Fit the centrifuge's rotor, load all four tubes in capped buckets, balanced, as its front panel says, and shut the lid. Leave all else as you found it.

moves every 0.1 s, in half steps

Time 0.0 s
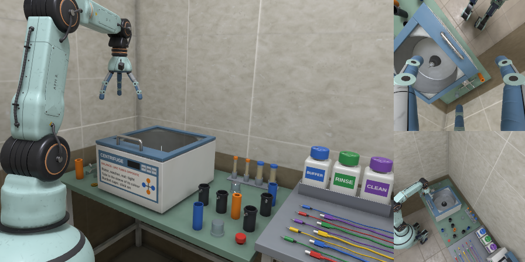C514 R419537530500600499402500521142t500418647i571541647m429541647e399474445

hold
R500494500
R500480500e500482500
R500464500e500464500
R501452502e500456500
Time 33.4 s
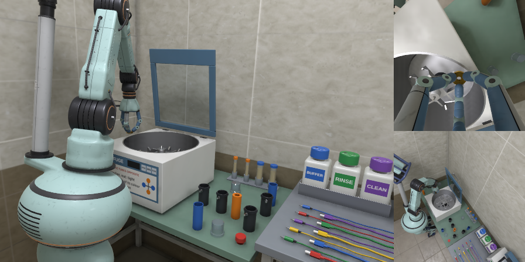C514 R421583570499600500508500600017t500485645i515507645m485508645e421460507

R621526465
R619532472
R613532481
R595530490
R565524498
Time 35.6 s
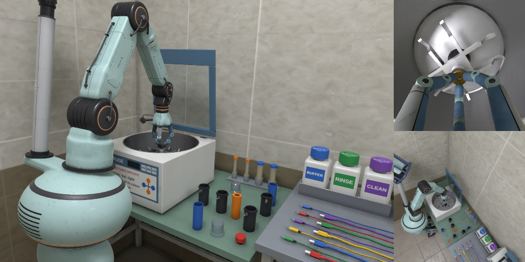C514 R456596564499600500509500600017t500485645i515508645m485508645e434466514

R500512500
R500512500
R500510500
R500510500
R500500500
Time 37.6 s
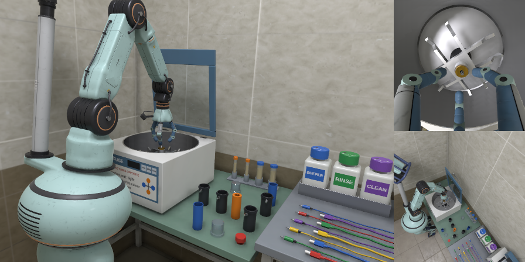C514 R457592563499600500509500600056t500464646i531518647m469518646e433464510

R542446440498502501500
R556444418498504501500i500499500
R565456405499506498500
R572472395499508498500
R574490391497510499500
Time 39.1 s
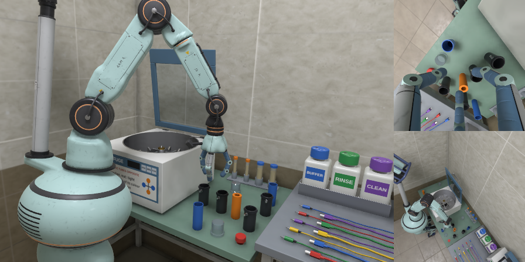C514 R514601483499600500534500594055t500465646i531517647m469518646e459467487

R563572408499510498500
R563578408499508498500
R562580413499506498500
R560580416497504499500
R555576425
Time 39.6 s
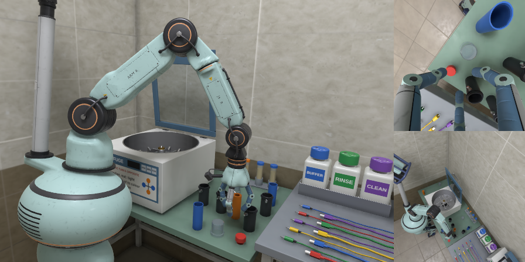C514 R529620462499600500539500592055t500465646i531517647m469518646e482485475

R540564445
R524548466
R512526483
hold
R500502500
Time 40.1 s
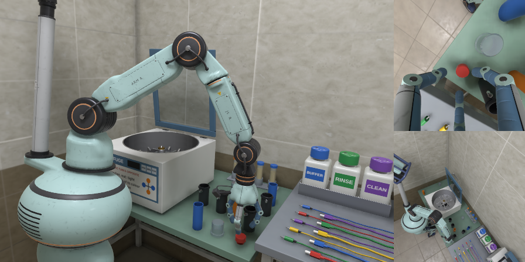C514 R535630453499600500539501592055t500465646i531517647m469518646e489494469

hold
hold
R503518505t500504500i496498500m503498500
R504534509502500499500
R504546509t500504500i496498500m503498500
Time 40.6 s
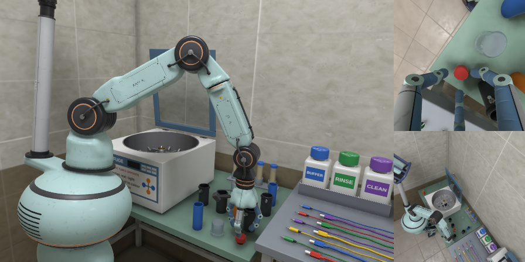C514 R536635455500600500539500592049t500468646i528516646m472517646e491497469

R503550507t500504500i496498500m503498500
R502538504t500504500i496498500m503498500
R501522502t500504500i496498500m503498500
R500510500t500504500i496498500m503498500
Rt500504500i496498500m503498500
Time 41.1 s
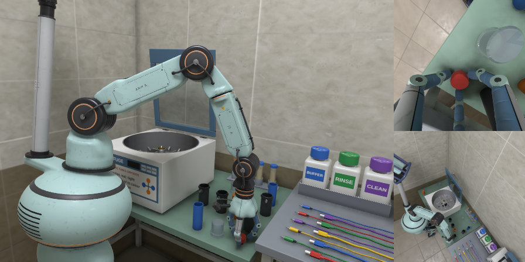C514 R536642455500600500539500592038t500474646i523513646m476514646e495504469

R500500500t500504500i496498500m503498500
R500500500499498498500t500504500i496498500m503498500
Rt500499500i499500500m503498500
Rt500504498i494496497m505497498
Rt500515494i481489490m518490491
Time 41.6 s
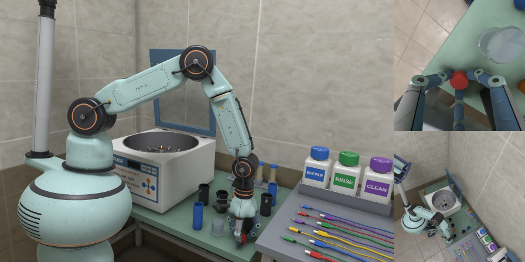C514 R536642455501600500539500592033t500475646i521512647m478512646e495503469

Rt500521490i475486485m524487486
R500496500t500519491i477486486m523487487
R498478501
R495456504m522487488
R489430514501498502500
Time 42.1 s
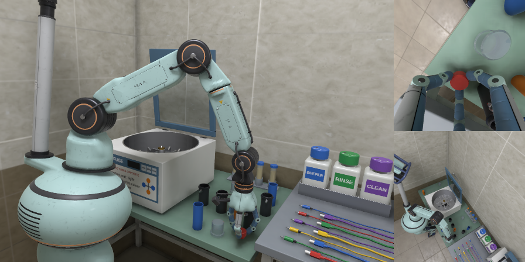C514 R536637456501600500538500592030t500478646i519511646m479512645e493499470

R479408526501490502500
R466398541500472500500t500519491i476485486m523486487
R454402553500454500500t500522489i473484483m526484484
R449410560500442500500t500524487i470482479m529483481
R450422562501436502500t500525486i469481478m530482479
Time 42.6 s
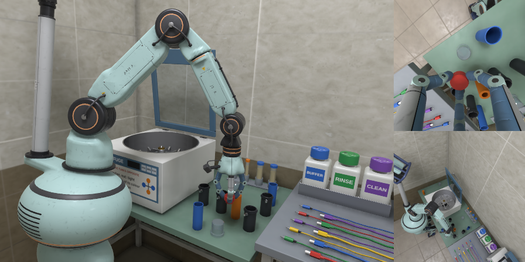C514 R525610469502600500502500600029t500478646i519511646m480512645e475478478

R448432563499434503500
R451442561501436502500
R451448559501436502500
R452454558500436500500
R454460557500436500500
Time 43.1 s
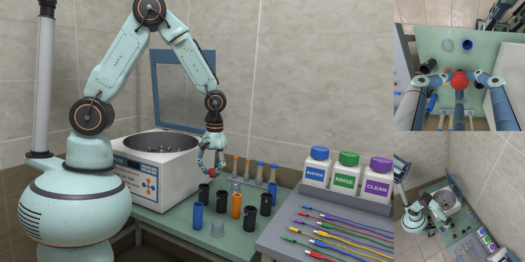C514 R511595485501600501444500583029t500478645i519511646m480512645e456465486

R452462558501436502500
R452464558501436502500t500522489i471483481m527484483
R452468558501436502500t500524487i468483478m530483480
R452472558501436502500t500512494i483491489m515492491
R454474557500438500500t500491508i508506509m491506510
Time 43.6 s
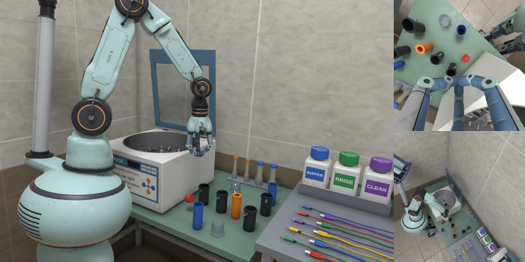C514 R498586501500600501407500536000t500492641i505502639m494502638e440459489

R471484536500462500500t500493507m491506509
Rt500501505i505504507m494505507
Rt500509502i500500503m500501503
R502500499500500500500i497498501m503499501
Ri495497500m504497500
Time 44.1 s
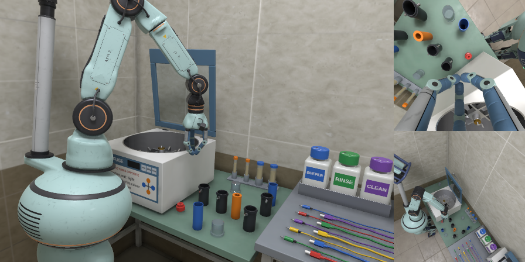C514 R495584504500600500403500524004t500494648i510505647m489507647e436458490

R498500501t500502499i494497499m505497499
Ri494497499m505497500
Rm505497500
R508502494t500488499i508504498m493504499
R523506483t500477499i519510498m482510499
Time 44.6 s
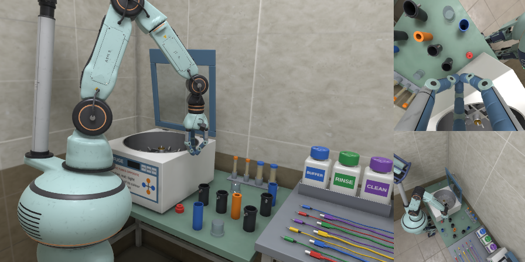C514 R496585503500600501403500524006t500489647i509505647m490506647e437458490

R531512476497516499500
R525520479493542499500t500486500
R517526485491558500500
R511528490491564500500
R505526493490566498500
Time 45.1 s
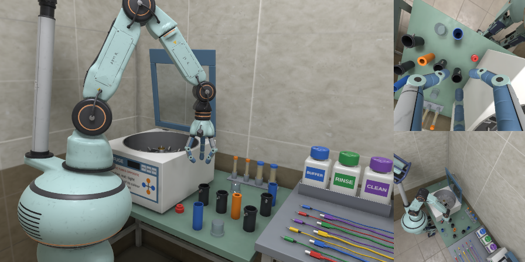C514 R501590499499600495419503559043t500470647i526514646m474514647e445461491

R502524495488566499500
R500524496488566499500
R499522498490566498500
R497522499490568498500
R497522499491566500500
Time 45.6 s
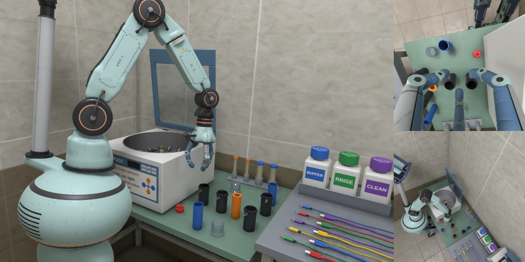C514 R501596497495599486470512595044t500470647i526515646m474515647e452465494

R497520499491566500500
R497518499488566499500
R496520502488566499500
R496520502491566500500
R496518500491566500500
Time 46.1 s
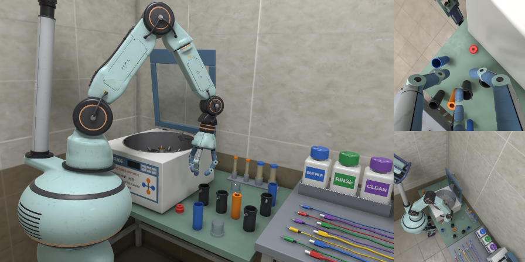C514 R500602497484597482537523590044t500470647i526515646m474515647e460470497

R496516500490564498500
R496518500490566498500
R496518502491566500500
R494518501491564500500
R494518501490564498500
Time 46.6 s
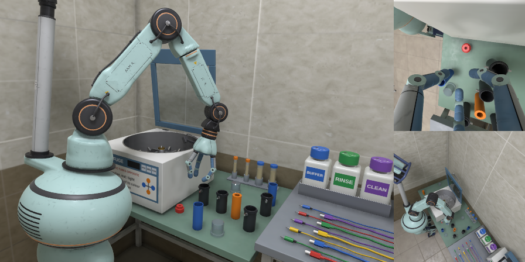C514 R498607497475596486582529549044t500470647i526515646m474515647e466474497

R494518501490568498500
R496516500491566500500
R494518501489566501500
R494518501488566499500
R494518501490566498500
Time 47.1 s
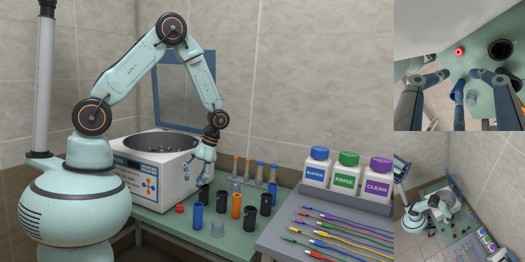C514 R496612498469595494595530488044t500470647i526515646m474515647e470478496

R492518502490564498500
R492518502491566500500
R492518502490566498500
R492518502490564498500
R490520503490566498500
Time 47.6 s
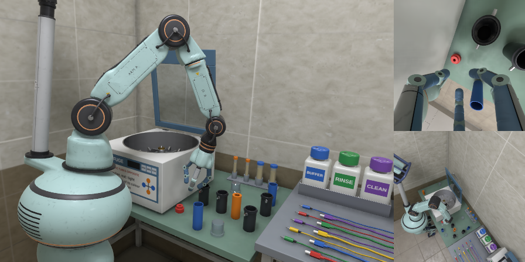C514 R494617499470595504569525432044t500470647i526515646m474515647e473479495

R489522501491566500500
R489522501491564500500
R490522503490566498500
R488524503490566498500
R487530504490560498500
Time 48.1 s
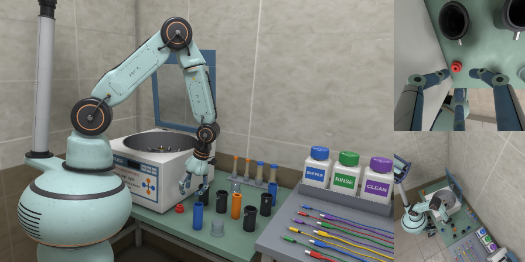C514 R491624500476596512516516403044t500470647i526515646m474515647e475481493

R483536506491554500500
R481540507493538499500
R479544508497516499500
R485534505
R493516503
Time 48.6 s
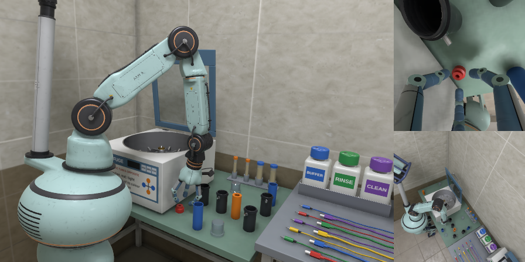C514 R487634501479597513494512401044t500470647i526515646m474515647e480487496

R498504501500500500500
hold
hold
hold
R495510498
R489520496
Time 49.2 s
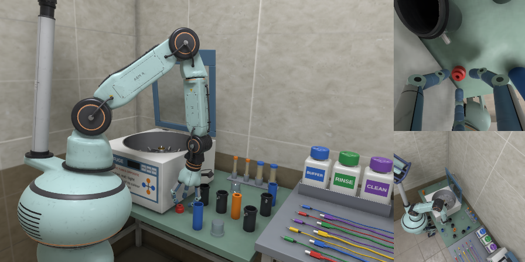C514 R486635501479597513494512401044t500470647i526515646m474515647e481489496

R489528496
R494530496
R496524497
R500514500
R500506500
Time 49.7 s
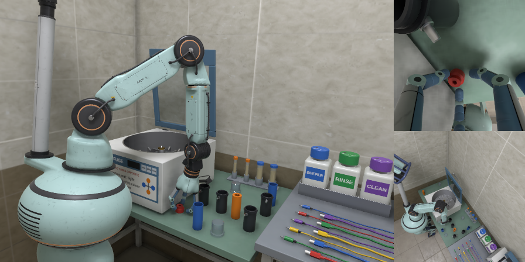C514 R485641501479597513494512401044t500470647i526515646m474515647e485494497

hold
R500500500
hold
Rt500503501m503499501
hold
Rt500503501
Rt500503501m502499501
Rt500503501m502498501
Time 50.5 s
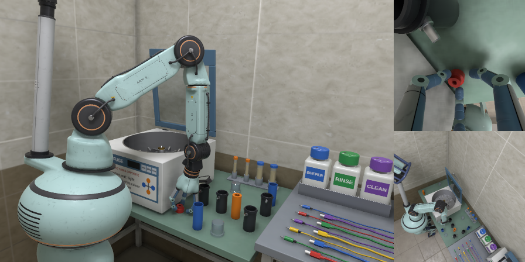C514 R485641501479597513494512401040t500473648i526515646m476514648e485494497

Rt500503501m502498501
Rt500503501m502498501
Rt500504500m503499500
Rt500504500m503499500
Rt500504500m503499500
Rt500504500
hold
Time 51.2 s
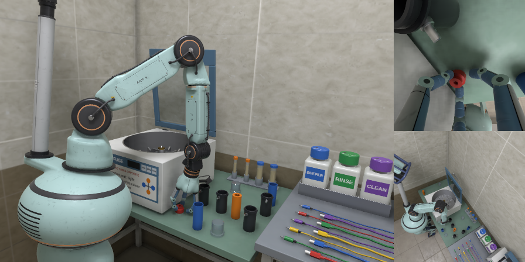C514 R485641501479597514494512401034t500479650i526515646m480512650e485494497

Rm502498500
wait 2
R500500500
hold
R502498499
R502494499
R503488496
R503480496
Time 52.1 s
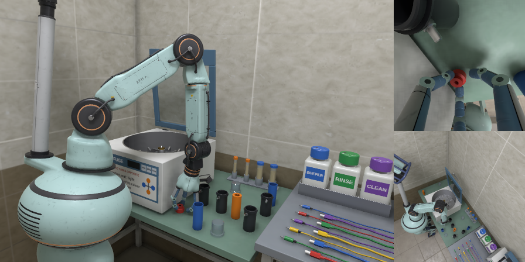C514 R485640500479597513494512401033t500480650i526515646m480512650e484493497

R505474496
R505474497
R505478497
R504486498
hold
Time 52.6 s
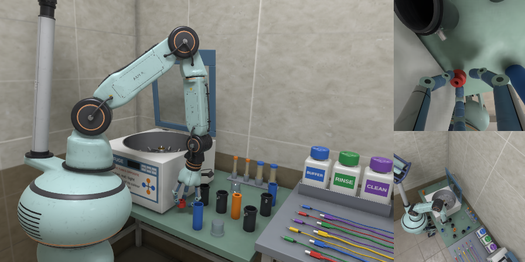C514 R486634499479597513494512401033t500480650i526515646m480512650e481487495

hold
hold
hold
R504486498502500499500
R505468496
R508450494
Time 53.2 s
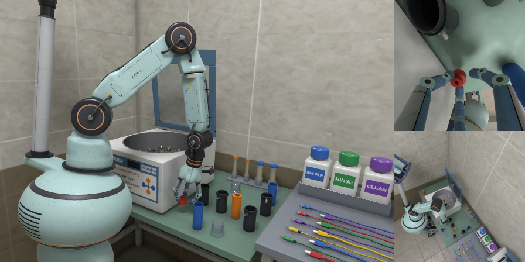C514 R487629499479597514494513401033t500480650i526515646m480512650e479485494

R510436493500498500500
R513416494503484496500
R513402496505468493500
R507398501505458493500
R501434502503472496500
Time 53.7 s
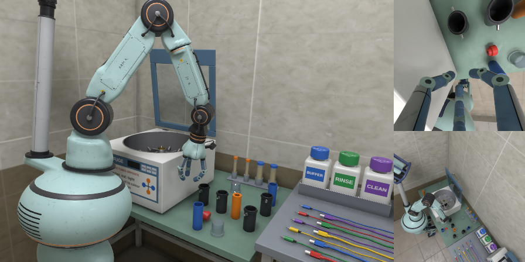C514 R490607498481597513514516402031t500482649i526515646m481511650e461469490

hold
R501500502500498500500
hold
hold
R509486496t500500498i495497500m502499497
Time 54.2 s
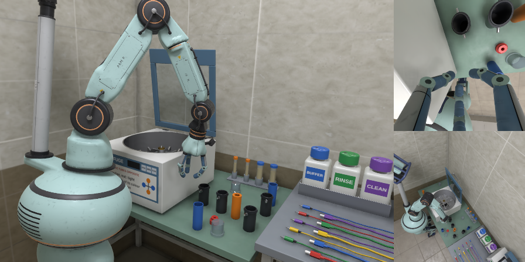C514 R490604498481597513519516403030t500482649i526514646m481511650e458467490

R524474491500498500500t500487497i501501500m492505497
R545478483498492496500t500482497i506504500m487508497
R565496478497484493500
R572532474494474487500t500492500
R569566474492466484500
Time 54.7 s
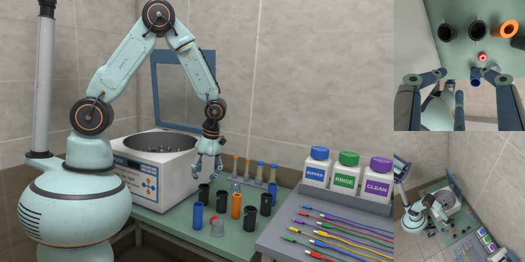C514 R505605492486599507535512407055t500464646i531518646m470518646e462469488

R557590471492462479500
R541600469492462479500
R526602466494468483500
R516594468494478487500
R508574474496488491500
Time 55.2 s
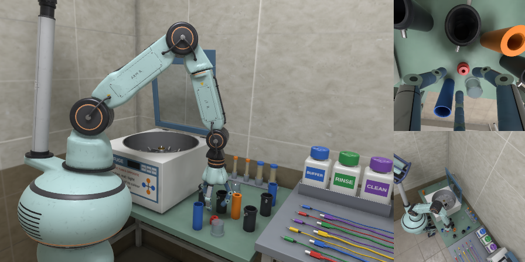C514 R514631484499600500560501420056t500464647i532518646m469518646e481485488

R502548481
R497522490
R499508498500500500500
hold
hold
hold
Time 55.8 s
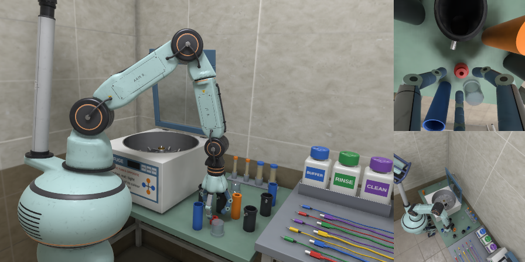C514 R514635482500600500560500420056t500464647i532518646m469518646e485490488

R503508501500512500500t500506499i496498500m504498500
R504518500500522500500
R505526502500528500500t500505500
R506528504500528500500t500504500i496498500m503498500
R505526502500516500500t500504500i496498500m503498500
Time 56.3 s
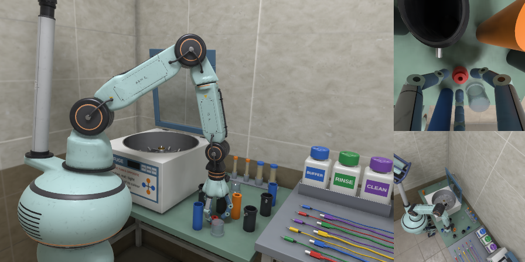C514 R516640483500600500544500410046t500470646i528516646m473516646e488495488

R502524499t500505500i496498500m503498500
R502518499t500504500i496498500m503498500
R500512500t500504500i496498500m503498500
Rt500504500i496498500m503498500
Rt500504500i496498500m503498500
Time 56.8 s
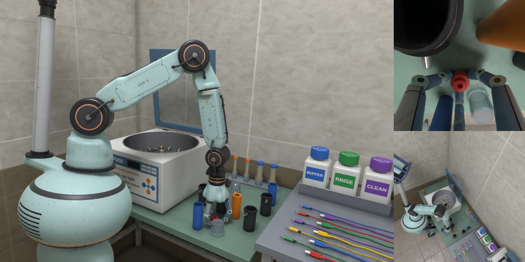C514 R516645483500600500542500409034t500477646i522513647m477513646e490498488

Rt500499500i501500500m503498500
Rt500505498i493496497m506496497
Rt500516493i480488490m519489490
Rt500520491i475486486m523487487
Rt500519491
Ri477487487
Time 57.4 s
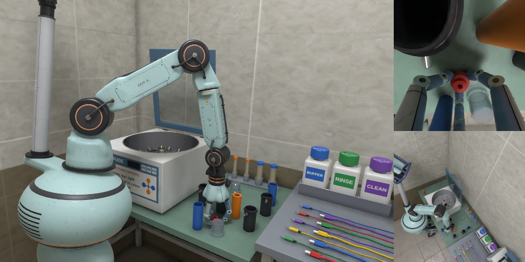C514 R516645483500600500542500409030t500479646i520512646m479512645e490498488

R500498500
R500482500
R500464500
R498442501501500497500
R498424501
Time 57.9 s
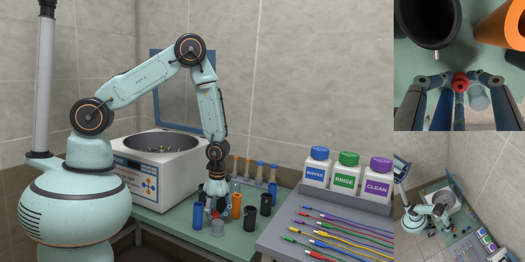C514 R516637483501600500542500409030t500479646i520512646m479512645e486492488

R495402503
R489386510t500520490i475485484m525486485
R480384518499494503500t500523488i472483481m528484482
R469386528499486503500t500525486i469482478m531482479
R457394540501480502500i469482479
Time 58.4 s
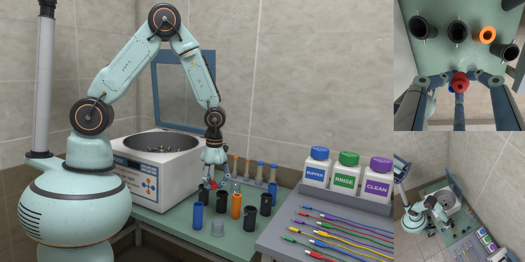C514 R513610486501600500545500411029t500479646i520512645m479512645e464471488

R443402552501474502500m531483480
R429416560500470500500
R421430567500468500500
R416444569499464503500
R409450574499462503500
